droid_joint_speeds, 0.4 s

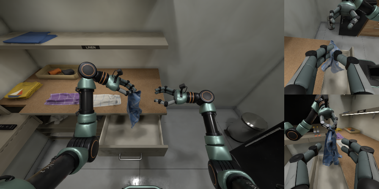R joints 19 14 95 97 -83 24, 538 -83 1074, 14 99 -6, 99 -14 0, 50, tips 0 -34 146, 12 33 147, -12 33 147. L joints 36 0 100 56 -110 37, 559 52 1092, 14 -78 -61, -99 -11 -8, 0, tips 0 3 145, 12 -2 147, -12 -5 147. Torso joints 726. Base. Head 0 45. Camera 135 0 1490, 70 0 -71, 0 -100 0

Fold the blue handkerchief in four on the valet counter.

[0.00, 0.01, -0.01, 0.01, 0.00, -0.01, 0.60, 0.000, 0.000, 0.000, 0.000, 0.000, 0.000, 0.000, 0.000, 0.000, -0.23, 0.49, -0.13, 0.40, 0.26, -0.28, 1.00, 0.000, 0.000, 0.000, 0.000, 0.000, 0.000, 0.000, 0.000, 0.000, 0.000, 0.000, 0.000, 0.000, 0.00, 0.00]
